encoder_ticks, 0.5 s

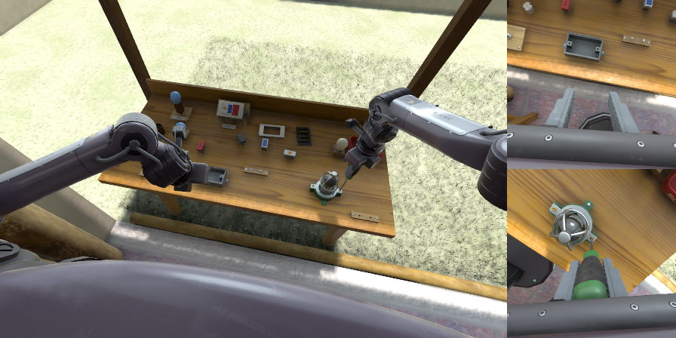R joints 78 21 -110 47 -65 7 -104, 599 -227 176, 0 -1 -100, 69 -72 0, 29. L joints 26 61 -42 126 -77 -49 -41, 421 239 274, 42 4 -91, 10 -99 0, 44. Torso joints 926. Base. Head 11 57. Camera 124 15 843, 53 11 -84, 20 -98 0
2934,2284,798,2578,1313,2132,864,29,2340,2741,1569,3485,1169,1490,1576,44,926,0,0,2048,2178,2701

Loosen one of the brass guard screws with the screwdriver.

3005,2265,610,2634,1421,2251,281,0,2341,2740,1569,3484,1167,1491,1576,44,925,0,0,2048,2178,2701
